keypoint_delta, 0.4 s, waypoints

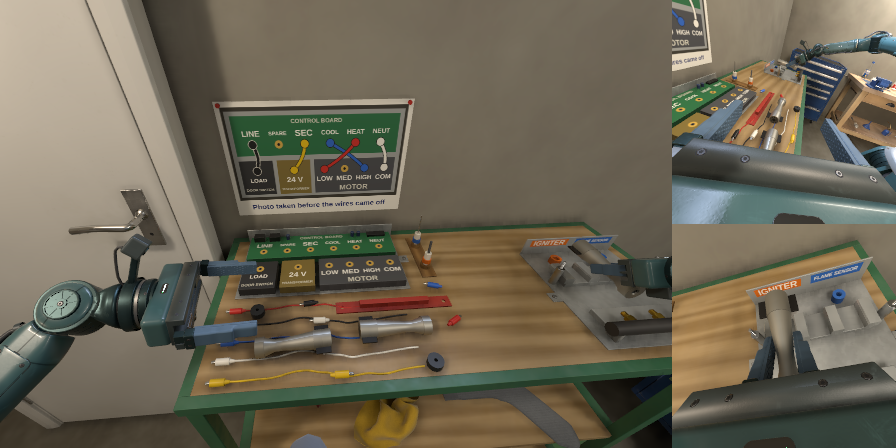R 565 411 414, -5 66 75, 100 0 7, 26. L -130 323 271, 96 15 23, 24 -4 -97, 110. Base. Head -5 36. Camera 494, 0 58 81, 100 0 0

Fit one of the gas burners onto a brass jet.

R501530500526503500474502497 L515501509475564513495560461 B500500500 E499500
